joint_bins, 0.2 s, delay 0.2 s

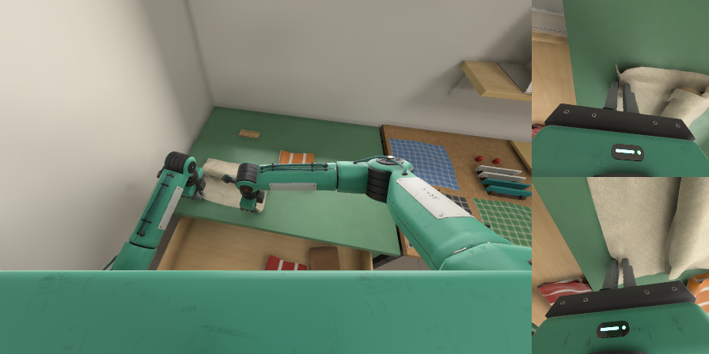R joints 60 11 -96 89 57 -80 8, 482 50 793, 4 -1 -100, 97 -25 4, 10. L joints 13 19 -15 99 22 -104 95, 533 266 793, 4 -1 -100, 97 -23 4, 10. Torso joints 725. Base. Head 0 55. Camera 126 1 1504, 57 0 -82, 0 -100 0

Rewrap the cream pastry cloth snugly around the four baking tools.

128 128 128 128 128 128 127 2 129 128 128 127 128 128 128 5 128 128 128 128 128 128
